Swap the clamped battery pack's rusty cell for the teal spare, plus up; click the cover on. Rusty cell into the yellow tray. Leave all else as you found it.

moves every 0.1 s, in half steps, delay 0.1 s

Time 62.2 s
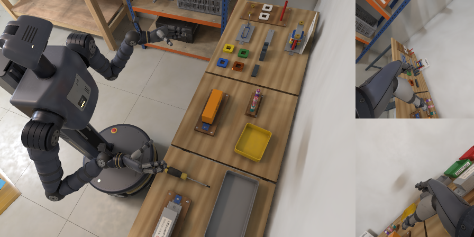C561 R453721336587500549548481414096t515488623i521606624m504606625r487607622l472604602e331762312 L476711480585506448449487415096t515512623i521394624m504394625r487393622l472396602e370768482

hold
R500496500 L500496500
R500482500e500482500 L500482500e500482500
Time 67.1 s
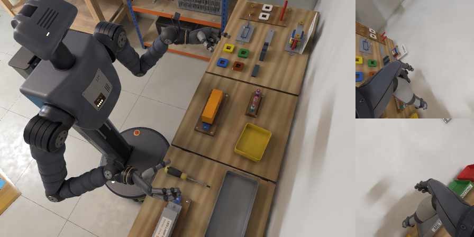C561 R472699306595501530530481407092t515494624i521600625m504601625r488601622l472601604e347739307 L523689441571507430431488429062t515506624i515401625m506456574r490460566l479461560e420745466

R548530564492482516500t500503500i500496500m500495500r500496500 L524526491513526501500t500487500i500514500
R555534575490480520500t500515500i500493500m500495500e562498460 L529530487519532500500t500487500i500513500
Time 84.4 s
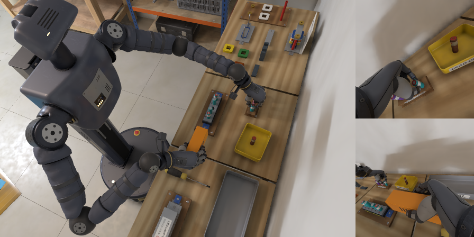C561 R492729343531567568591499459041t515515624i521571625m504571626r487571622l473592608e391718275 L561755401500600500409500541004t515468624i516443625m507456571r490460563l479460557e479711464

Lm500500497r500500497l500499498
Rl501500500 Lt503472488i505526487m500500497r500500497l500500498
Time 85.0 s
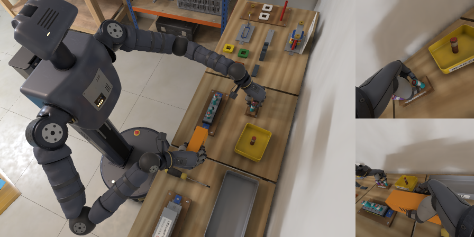C561 R492729343531567568591499459041t515515624i521571625m504571626r487571622l473591609e391718275 L561753401500600500409500541005t515469624i516442625m507456565r490459558l478459553e479710464

L495442501
L474428508
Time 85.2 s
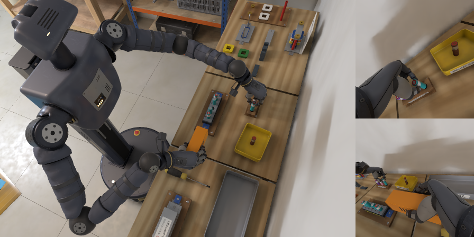C561 R492729343531567568591499459041t515515624i521571625m504571626r487571622l473591609e391718275 L561747401500600500409500540005t515469624i516442625m507456563r490459557l478458551e480709465

L448422515m500499499r499499499
Rl499500500 L422438516t503481494i503518493
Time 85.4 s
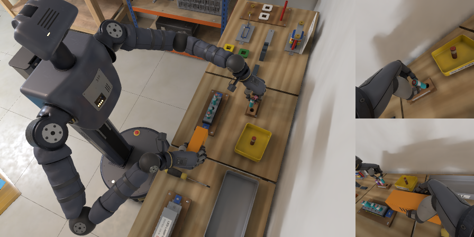C561 R492729343531567568591499459041t515515624i521571625m504571626r487571622l473591609e391718275 L556737403501600500409500540005t515469624i516442625m507456563r490458556l478458551e480706470

L400464510t503478492i503521491e474494559
L390484503t504474490i504525489r500499500
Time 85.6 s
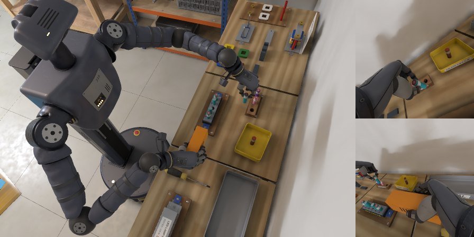C561 R492729343531567568591499459041t515515624i521571625m504571626r487571622l472590609e391718275 L545733404501600500409501540005t515468624i516442625m507455562r490458556l478458551e477706477

L388492500t504471488i505528487
L388494500t504468486i506530484
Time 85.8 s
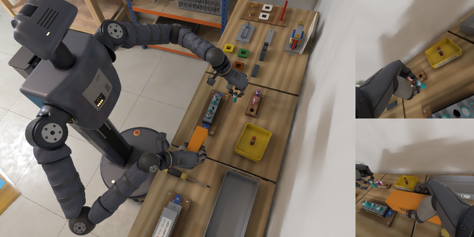C561 R492729343531567568591499459041t515515624i521571625m504571626r487571622l472589609e391718275 L536732404501600500409501540005t515468624i516442625m507455562r490457556l478458551e475706480

L392500500t505465484i507533482
L415532502
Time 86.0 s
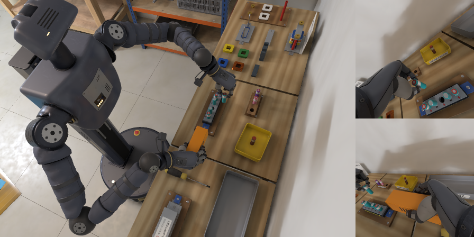C561 R492729343531567568591499459041t515515624i521571625m504571626r487571622l472589609e391718275 L524731404501600500409501540004t515468624i516442625m507455562r490457556l478458551e471706484

L443560505
L472562504t505468486i506530484
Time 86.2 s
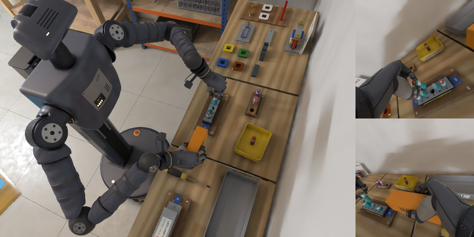C561 R492729343531567568591499459041t515515624i521571625m504571626r487571622l472589609e391718275 L516736404501600500409501541004t515468624i516442625m507455562r490457556l478458551e468707488

L490544501t504476491i505523490r500499499l500500499
L498524499t503484495i503516494
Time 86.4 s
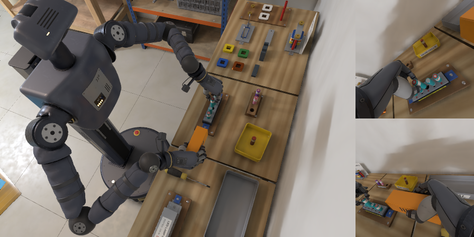C561 R492729343531567568591499459041t515515624i521571625m504571626r487571622l472590609e391718275 L514743405500600500409500540005t515468624i516442625m507455562r490457556l478458551e464710490

hold
Lt502484495i503516494
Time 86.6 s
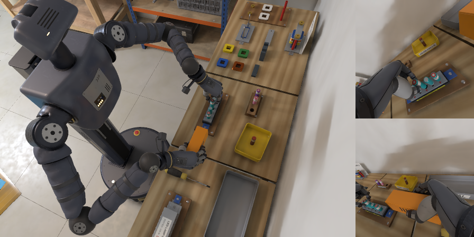C561 R492729343531567568591499459041t515515624i521571625m504571626r487571622l472590609e391718275 L514744405500600500409500541005t516469624i516442625m507455562r490456555l478458550e464710490

Ll500500501
hold
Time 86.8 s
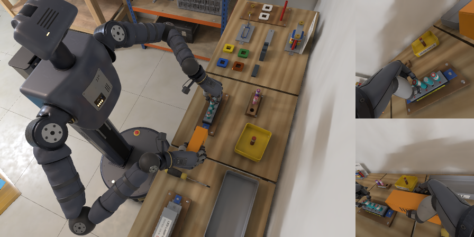C561 R492729343531567568591499459041t515515624i521571625m504571626r487571622l472590609e391718275 L514744405500600500409500541005t516469624i516442625m507455562r490456555l478458550e464710490

L501500503
L501504503
Rm501488497l501502499 L502506501501500498500
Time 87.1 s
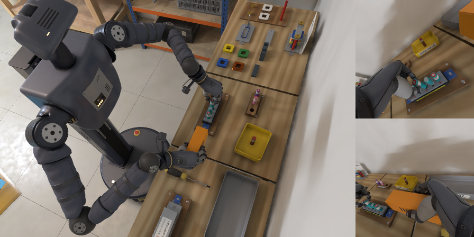C561 R492729343531567568591499459041t515515624i521571625m504571626r487571622l472590609e391718275 L514744405500600500409500541005t516469624i516442625m507455562r490456555l478458551e464710490

L500506500
L500508500
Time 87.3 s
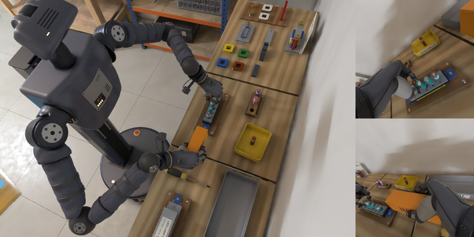C561 R492729343531567568591499459041t515515624i521571625m504571626r487571622l473590609e391718275 L514744405501600501409500541005t516469624i516442625m507455562r490456555l478458551e463710490

L500510500
hold
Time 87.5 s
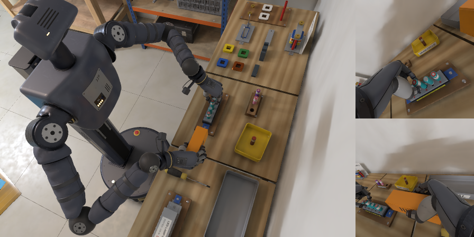C561 R492729343531567568591499459041t515515624i521571625m505571626r488571622l473589609e391718275 L514745405501600501409500541005t516469624i516442625m507455562r490456555l478458551e463711490

L498502499
hold
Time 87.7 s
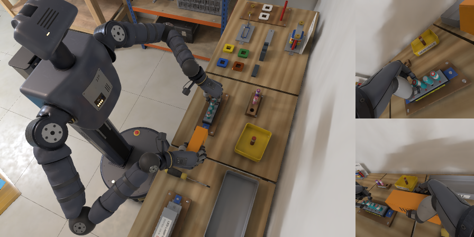C561 R492729343531567568591499459041t515515624i521571625m505571626r488571622l473589609e391718275 L514746405501600501409500541005t516469624i516442625m507455562r490456555l478458551e463711490

hold
L499510502
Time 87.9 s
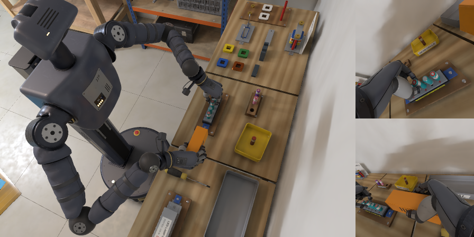C561 R492729343531567568591499459041t515515624i521571625m505571626r488571622l473589609e391718275 L514746405501600501409501541005t516469624i516442625m507455562r490456555l478458551e463711490

L499520502
L500522500
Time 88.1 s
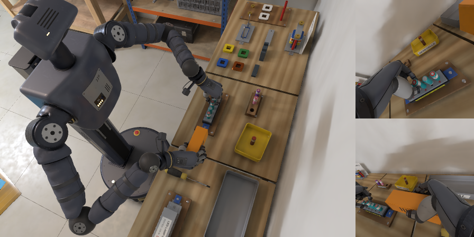C561 R492729343531567568591499459041t515515624i521571625m505571626r488571622l473589609e391718275 L514747405501600501409500541005t516469624i516442625m507455562r490456555l478458551e463711490

L500518500
Rt504550480l499503499
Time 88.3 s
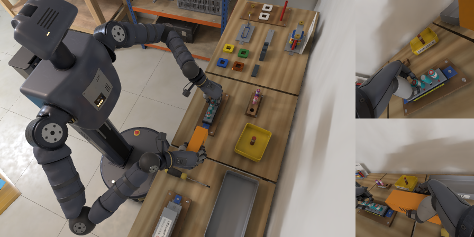C561 R492729343531567568591499459041t515515624i521571625m505571626r488571622l473589609e391718275 L514750405501600501409501541005t516469624i516442625m507455562r490456555l478458551e462712490

L500502500
L500502500
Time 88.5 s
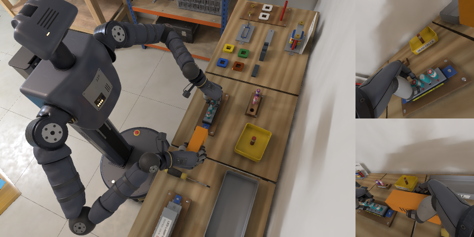C561 R492729343531567568591499459041t515515624i521571625m505571626r488571622l473590609e391718275 L514751405501600501409501541005t516469624i516442625m507455562r490456555l478458551e462712490

hold
Lt501487497i502512496
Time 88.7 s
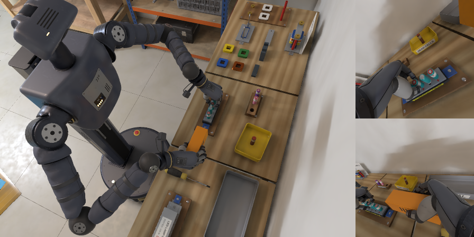C561 R492729343531567568591499459041t516515624i521571625m505571626r488571622l473591609e391718275 L514751405501600501409501541005t516469624i516442625m507455562r490456555l478458551e462712490

L500500500t500496499i500504499
Lt500501500i500499500
L500500500t500502500i500498500
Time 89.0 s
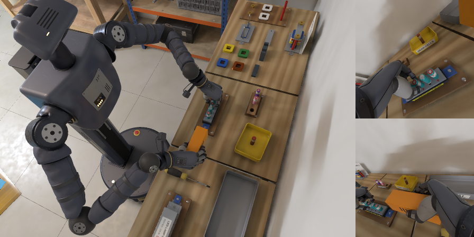C561 R492729343531567568591499459041t516515624i521571625m505571626r488571622l473591609e391718275 L514751405501600501409501541006t516470624i516441626m507455562r490456555l478458551e462712490

L500496500t500503500i500497500
L499478502t500504500i499496500
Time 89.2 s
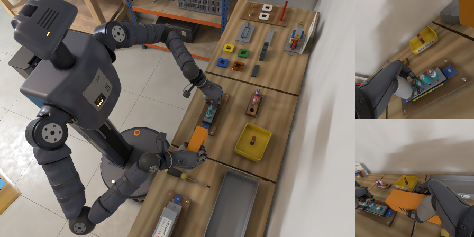C561 R492729343531567568591499459041t516515624i521571625m505571626r488571622l473591609e391718275 L514751405501600501409500541009t516471625i516439626m507455562r490456555l478458551e462712490

L501456503497500501500t500511500i499487500m500501505r500502504l501502504
L509434512493500503500t499514500i499483500m500501504r500504505l501501503e514464520
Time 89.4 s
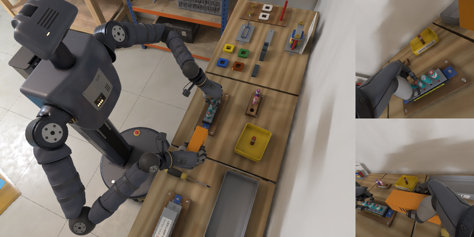C561 R492729343531567568591499459041t516515624i521571625m505571626r488571622l473591609e391718275 L514748405501600500409500541013t516474625i516436626m507455562r490456555l478458551e462712490

L518422528487502506500t500510500m499501508r500501504l501502505
L529442548477502512500t500505500m499501507r500502504l500500503
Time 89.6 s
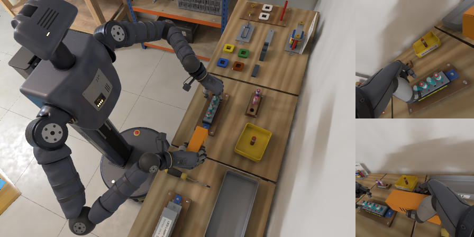C561 R492729343531567568591499459041t516515624i521571625m505571626r488571622l473591609e391718275 L515740407499600497409501541028t515483625i515424626m507456566r490459559l478460554e464708492

R502498504 L537468562467500515500m500500506r500502503l500500503
R506500520 L541480567465500516500m500500503r500502503
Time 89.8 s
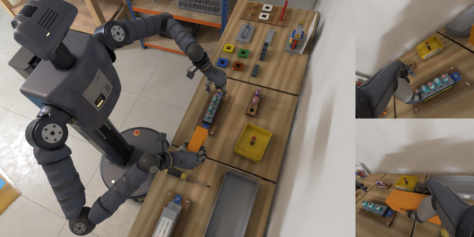C561 R492729343531567568591499459041t516515624i521571625m505571626r488571622l473591609e391718275 L518734412494599487409500541032t515486625i515421626m506457572r490460562l478460556e462702497

R515500542 L543482568465500516500m500500502r500500502l500500502
R527500568 L543484568466500517500
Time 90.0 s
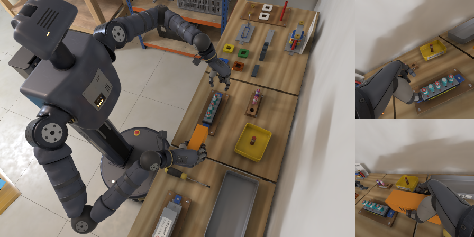C561 R493729346531567568591499459041t516515624i521571625m505571626r488571622l473591609e392719276 L523732419488596474409500541032t515486625i515421626m506457573r490461563l478460557e458696504

R535500589499498502500 L544486566466500517500r500499501l501500501
R537502600e571526571 L544486566465498516500r500499501
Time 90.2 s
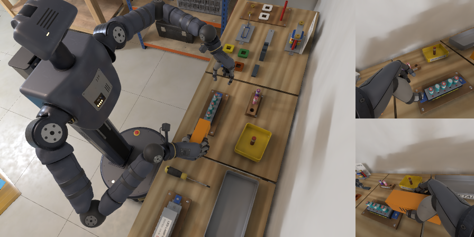C561 R496729355530567568591500460041t516515624i521571625m505571626r488571622l473591609e397723281 L527730426483591462409500541032t515486625i515421626m506457574r490461564l478460558e455691508

R536500602e569520575 L541486567465498516500r500499502l501501501
R536500602e564518579 L539486563466500514500
